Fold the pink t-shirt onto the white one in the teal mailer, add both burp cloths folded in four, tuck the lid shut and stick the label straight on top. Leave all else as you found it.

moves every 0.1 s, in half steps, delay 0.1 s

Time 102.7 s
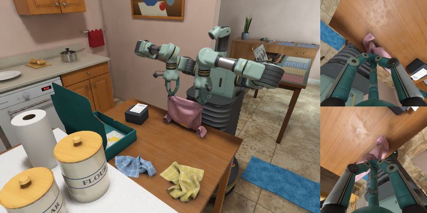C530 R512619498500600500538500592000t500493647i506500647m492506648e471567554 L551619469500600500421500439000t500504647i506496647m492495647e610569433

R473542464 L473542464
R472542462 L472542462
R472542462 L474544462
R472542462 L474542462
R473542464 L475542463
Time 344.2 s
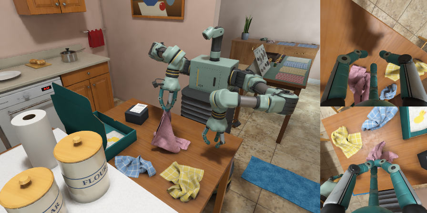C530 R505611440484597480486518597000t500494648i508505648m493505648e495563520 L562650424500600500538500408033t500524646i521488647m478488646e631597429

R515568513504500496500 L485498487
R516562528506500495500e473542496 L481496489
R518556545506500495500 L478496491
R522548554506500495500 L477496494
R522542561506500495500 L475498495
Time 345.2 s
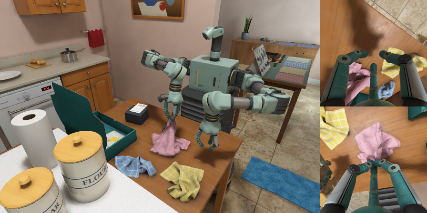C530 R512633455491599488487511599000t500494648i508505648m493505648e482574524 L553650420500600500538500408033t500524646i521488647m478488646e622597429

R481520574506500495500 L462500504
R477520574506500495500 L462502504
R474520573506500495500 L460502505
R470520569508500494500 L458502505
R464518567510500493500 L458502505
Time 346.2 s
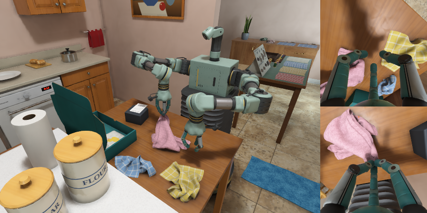C530 R500642483499600498487502599000t500494648i508505648m493505648e465580544 L536652421500600500538500408033t500524646i521488647m478488646e605598432

hold
hold
R501498502
hold
hold
R501498502
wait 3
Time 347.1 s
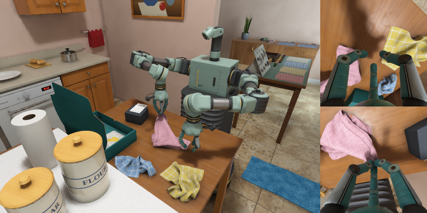C530 R498643485500600500487500599000t500494648i508505648m493505648e463580547 L534653421500600500538500408033t500524646i521488647m478488646e603598432

hold
R501498502500502500500 L495496507500508500500
R501498502500504500500 L484496513500516500500
R500498504500508500500 L470498520500528500500
R500498504500512500500 L459498525498538501500
R498496505498516501500 L453498530498544501500
R500496504498516501500 L452496533500546500500
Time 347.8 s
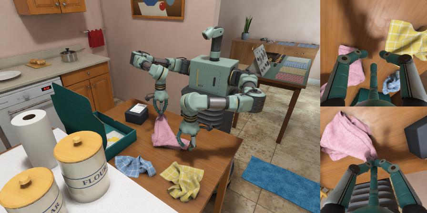C530 R498643486500600500491500600000t500494648i508505648m493505648e463581547 L530653424500600500526500403033t500524646i521488647m478488646e599597434

R500496504500516500500 L452496533500548500500
R500498504500516500500 L452496533500548500500
R500498504500516500500 L452498533500548500500
R500498504500516500500 L452498533500548500500
R500498504500516500500 L451498536500548500500
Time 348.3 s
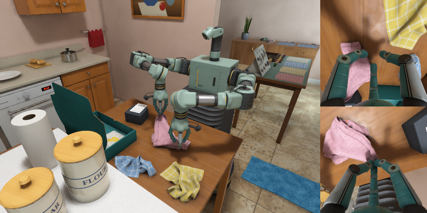C530 R497643486500600500503500600000t500494648i508505648m493506648e462581548 L519653430501600500492500400033t500524646i521488647m478488646e589596438

R500498504500516500500 L451498536501548502500
R500496504500516500500 L452502538501546502500
R501496506500518500500 L451506536501546502500
R501496506500518500500 L449510537498546501500
R501498506500518500500 L450514539498548501500
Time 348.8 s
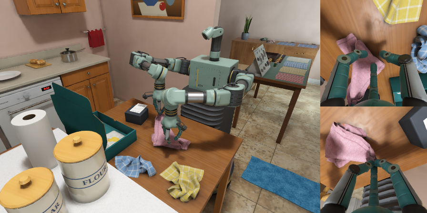C530 R497643487500600500514500599000t500494648i508505648m493506648e462581548 L509653437500600500460500408033t500524646i521488647m478488646e579595443

R501498506500518500500 L449518541500548500500
R501498506500520500500 L453520539500546500500
R502498504500518500500 L459518534500540500500
R502498504500514500500 L469514527500532500500
L482506518
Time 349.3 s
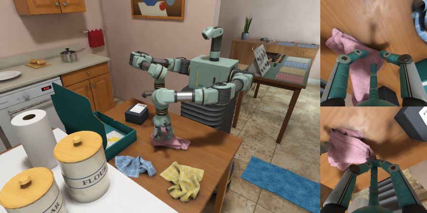C530 R496643488500600500527500596000t500494648i508505648m493506648e461582549 L498657445501600500432500426033t500524646i521488647m478488646e569597451

hold
L502498504499504503500
hold
L504498500
hold
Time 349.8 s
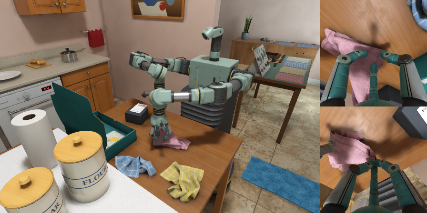C530 R496643488500600500530500595000t500494648i508505648m493506648e461582549 L496658447500600500426500433033t500524646i521488647m478488646e566597453

hold
hold
R504496500 L505498502
L507498501
hold
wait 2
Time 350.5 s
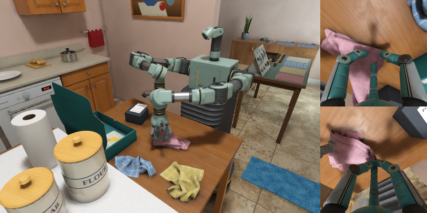C530 R497643488500600500530500595000t500494648i508505648m493506648e461582549 L496659447500600500426500433033t500524646i521488647m478488646e567597452

hold
R503498501 L498500501
L495506498500504500500
L488514499500508500500
L486522498500510500500
L488526499500512500500
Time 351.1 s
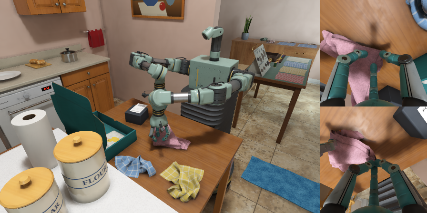C530 R497643488500600500530500595000t500494648i508505648m493506648e461582549 L494660446500600500424500435033t500524646i521488647m478488646e566598453

L491530500500512500500
L496530500
L499532503
L502528504
L503522505
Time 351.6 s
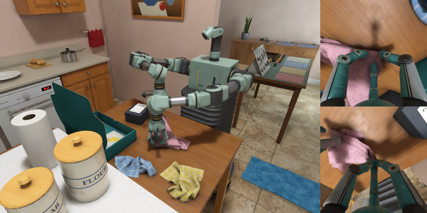C530 R497643488500600500530500595000t500494648i508505648m493506648e461582549 L492667446500600500421500439033t500524646i521488647m478488646e563602456

hold
hold
L504500503
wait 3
Lt500495500i495503500m504502500
hold
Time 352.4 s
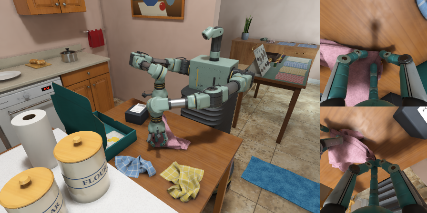C530 R497643488500600500530500595000t500494648i508505648m493506648e461582549 L492669447500600500421500439033t500524646i521488647m478488646e562604456

Lt500495500m504502500
Lt500495500i495503500m504502500
Lt500495500i495503500m504502500
Lt500495500i495503500m504502500
Lt500495500i495503500m504502500
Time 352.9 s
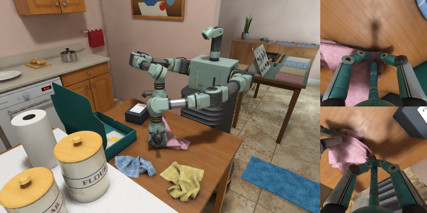C530 R497643488500600500530500595000t500494648i508505648m493506648e461582549 L492669447500600500421500439018t500516647i515492647m484491646e562604456

Lt500495500i495503500m504502500
Lt500495500i495503499m504503500
Lt500495500i495503499m504503500
Lt500495500i495503500m504503500
Lt500495500m504502500
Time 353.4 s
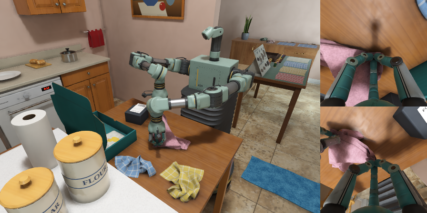C530 R497643488500600500530500595000t500494648i508505648m493506648e461582549 L492669447500600500421500439004t500509647i508496647m490494647e562604456

Lt500494500i495503500m505502500
Lt500493499i493504498m505503499
Li493504498m506504499
Lm507504498
Lm508505498
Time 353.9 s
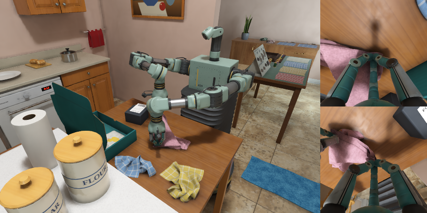C530 R497643488500600500530500595000t500494648i508505648m493506648e461582549 L492669447500600500421500439000t500506649i506495650m492495649e562604456

Lt500488494i486509492m512507493
Lt500476486i473517478m526515480
Lt500467476i462523462m536521464
Lt500466473i461524458m537522461
Lt500466474i461524459
Lm537522462
Lt500467475
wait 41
L504490500500498500500
L504480500500496500500
L505466497500494500500
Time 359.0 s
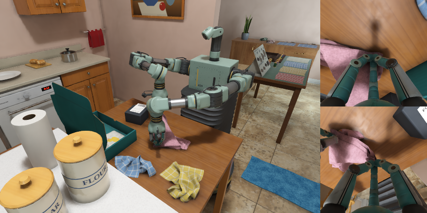C530 R497643488500600500530500595000t500494648i508505648m493506648e461582549 L492669447500600500421500439000t500504648i504495649m494496648e562604456

L507456496500492500500
L509448496500490500500
L513448494500486500500
L517448494500484500500
L522450491500482500500t500500499i500502498m502501499
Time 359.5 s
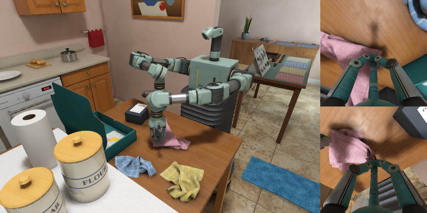C530 R497643488500600500530500595000t500494648i508505648m493506648e461582549 L493660446500600500425500434000t500504648i504495649m494496648e563599456

L528454488500482500500t500501499m501501499
L530456487500482500500t500501498m502501498
L534460487500482500500
L536460487500484500500t500494496i492505495m508504495
L532468488500486500500t500494497i493504496m507503496
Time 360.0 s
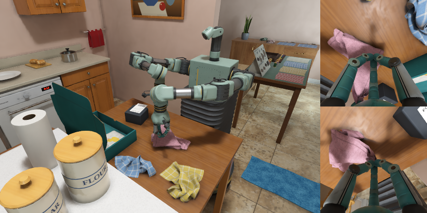C530 R497643488500600500530500595000t500494648i508505648m493506648e461582549 L498651443500600500434500425000t500507647i506495648m493496648e568593452

L527476491500490500500
L518484496t500495498e510504493
L510490497500496500500e504506498
hold
hold
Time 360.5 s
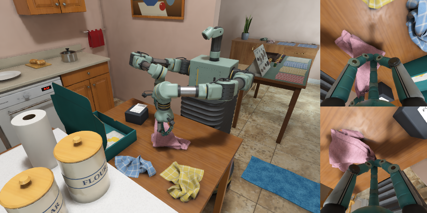C530 R497643488500600500530500595000t500494648i508505648m493506648e461582549 L502648441500600500439500421000t500507647i506495648m493496648e572591449

hold
L501502502500496500500t500496498i494504497
L496508504500488500500t500502499i500500498m501499498
L490518507500480500500t500513499i510495499m491494499
L487524509500472500500t500518499i517491499m484490499
L485528510500468500500t500517500
